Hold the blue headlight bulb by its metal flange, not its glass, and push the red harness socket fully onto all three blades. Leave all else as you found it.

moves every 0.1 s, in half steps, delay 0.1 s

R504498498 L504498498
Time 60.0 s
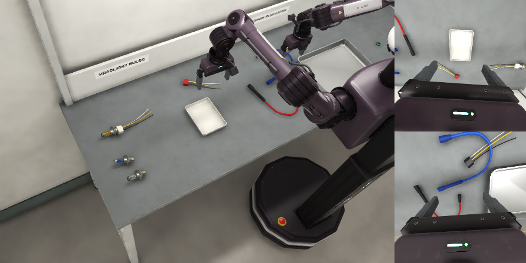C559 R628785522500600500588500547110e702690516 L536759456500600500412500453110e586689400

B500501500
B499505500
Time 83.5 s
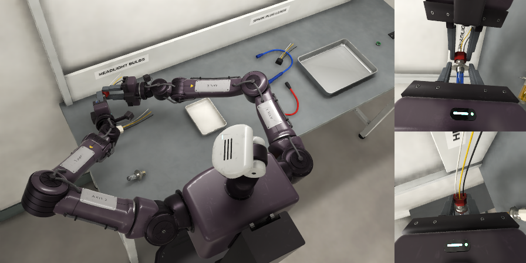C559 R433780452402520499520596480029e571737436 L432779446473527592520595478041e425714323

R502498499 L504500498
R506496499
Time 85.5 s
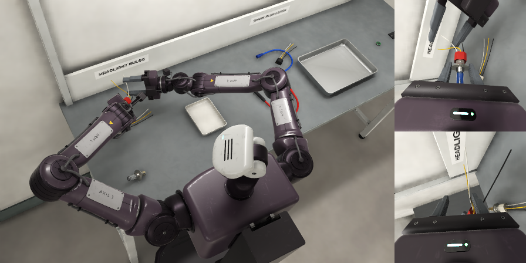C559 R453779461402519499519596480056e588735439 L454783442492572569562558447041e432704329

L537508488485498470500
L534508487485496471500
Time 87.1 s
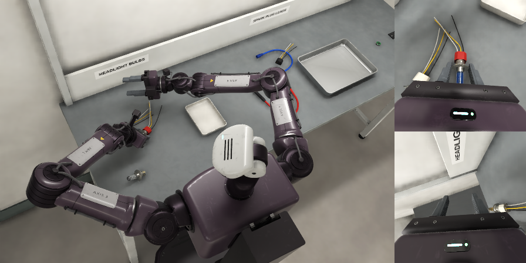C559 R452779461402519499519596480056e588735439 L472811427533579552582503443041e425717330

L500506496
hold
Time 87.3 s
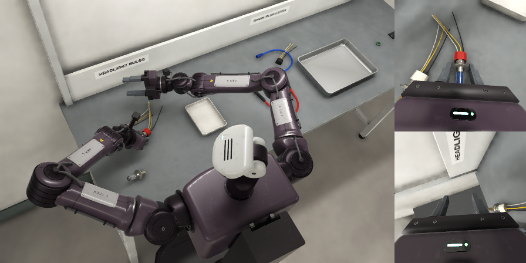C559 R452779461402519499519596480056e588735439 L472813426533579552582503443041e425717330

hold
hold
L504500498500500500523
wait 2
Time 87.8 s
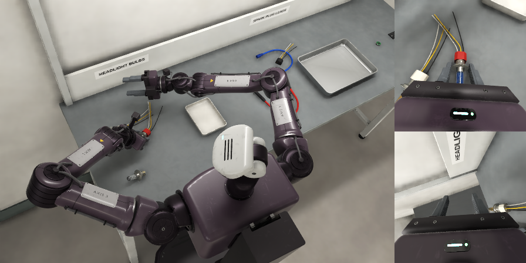C559 R452779461402519499519596480056e588735439 L472813426533579552582503443041e425717330

hold
hold
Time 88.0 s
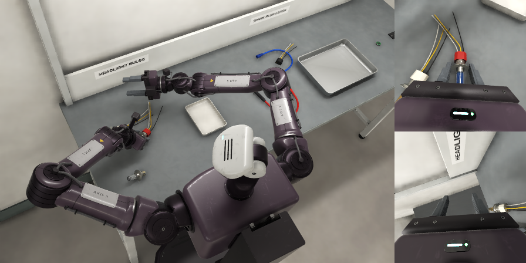C559 R452779461402519499519596480056e588735439 L472813426533579552582503443049e425717330

hold
L500488496
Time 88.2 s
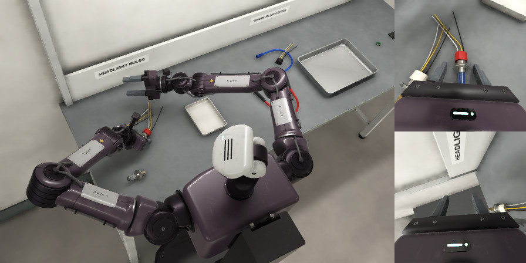C559 R452779461402519499519596480056e588735439 L472813426533579552582503443064e425717330

L495470491
L494452488
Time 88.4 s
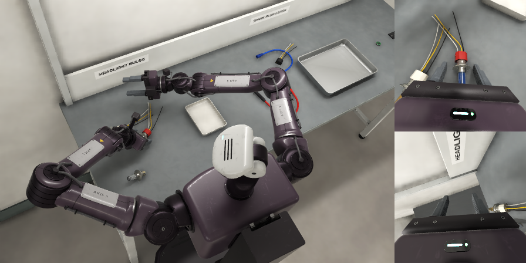C559 R452779461402519499519596480056e588735439 L472813426533579552582503443064e425717329

L492438484
L494434483
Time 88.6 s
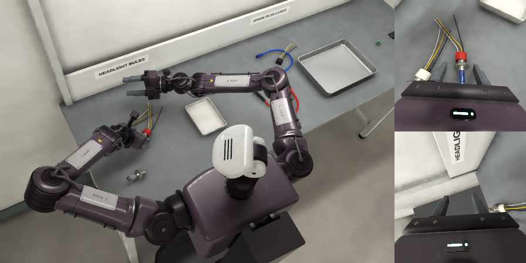C559 R452779461402519499519596480056e588735439 L471808424533579552582503444064e425715325

L494438483
L493446486
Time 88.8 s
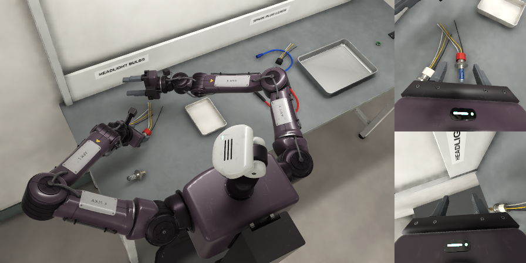C559 R452779461402519499519596480056e588735439 L470800423533579552582503444064e426713320

L495458489
L498472492
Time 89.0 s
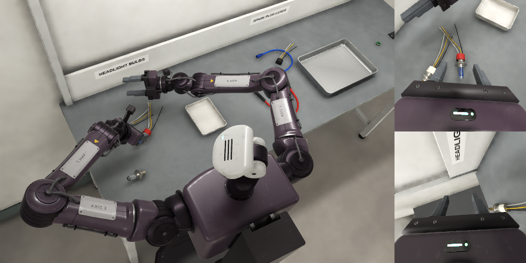C559 R452779461402519499519596480056e588735439 L469794421533579552582503443064e426712316

hold
hold
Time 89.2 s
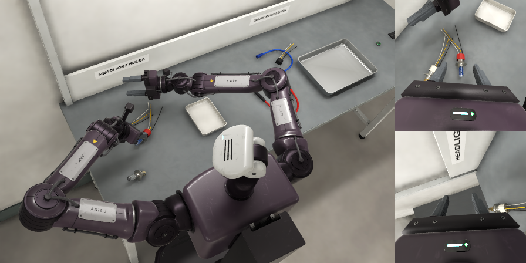C559 R452779461402519499519596480056e588735439 L468791420533579552582503444064e426712313

hold
hold
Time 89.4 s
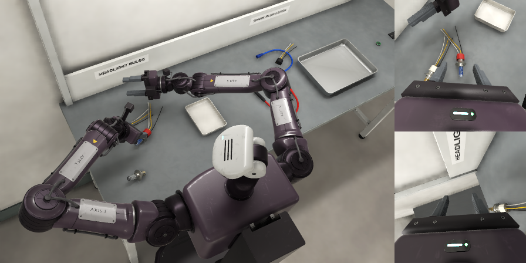C559 R452779461402519499519596480056e588735439 L468791420533579552582503443064e426712313

hold
hold
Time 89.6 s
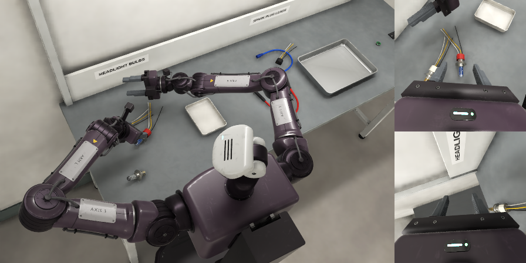C559 R452779461402519499519596480056e588735439 L468791420533579552582503443064e426712313

hold
hold
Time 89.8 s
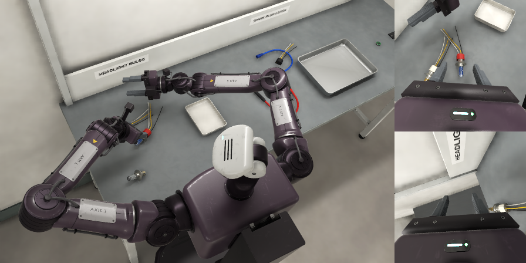C559 R452779461402519499519596480056e588735439 L468791420533579552582503443064e426712313

hold
hold
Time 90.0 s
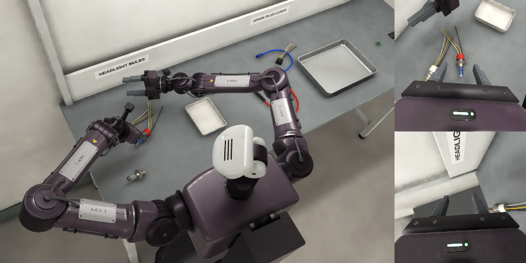C559 R452779461402519499519596480056e588735439 L468791420533579552582503443064e426712313

hold
hold
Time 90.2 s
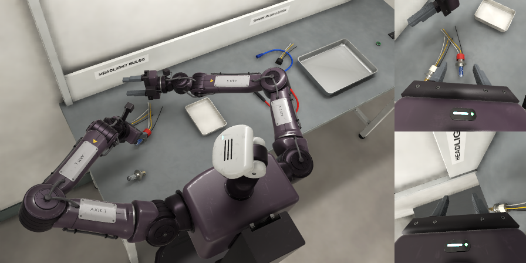C559 R452779461402519499519596480056e588735439 L468791420533579552582503443064e426712313

done
